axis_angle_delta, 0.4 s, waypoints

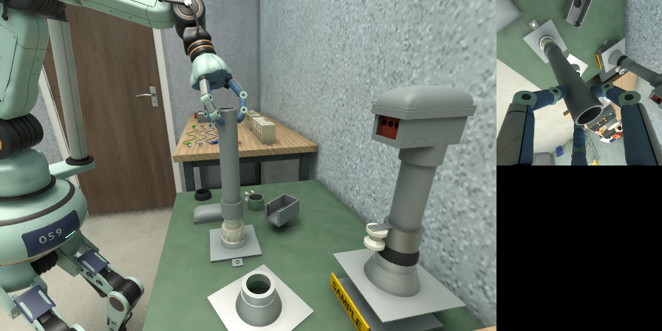R 568 150 332, 44 -21 -87, 79 -38 49, 40, tips 0 -28 145, 25 14 145, -24 14 145. Base. Camera 821 -310 418, -38 86 -35, 92 40 -2

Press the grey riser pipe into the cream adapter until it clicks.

position: 0.0 0.0 -1.0; rotation: 0.18 -0.43 -0.89 0.7; gripper: 2.6; thumb: 0.0 3.1 -1.7; index: -3.8 -2.1 -2.7; middle: 3.7 -2.1 -2.6
